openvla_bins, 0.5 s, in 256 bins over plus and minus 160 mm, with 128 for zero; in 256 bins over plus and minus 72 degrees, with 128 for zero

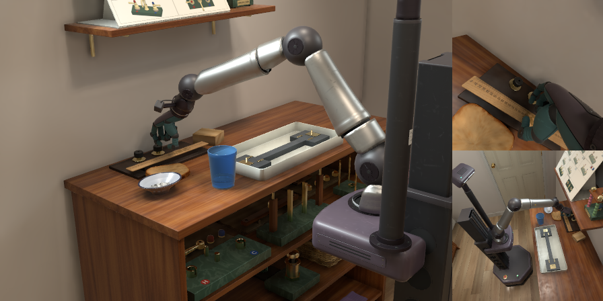R -184 -5 1767, 2 94 34, -72 -22 65, 17, tips 17 25 105, 17 70 107, 6 43 72, -10 40 64, -21 39 58. Base. Camera 642, -3 -94 -34

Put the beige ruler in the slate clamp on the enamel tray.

129 147 135 128 128 128 70 128 128 128 128 128 128 128 128 128 128 128 128 128 128 128 128 128 128
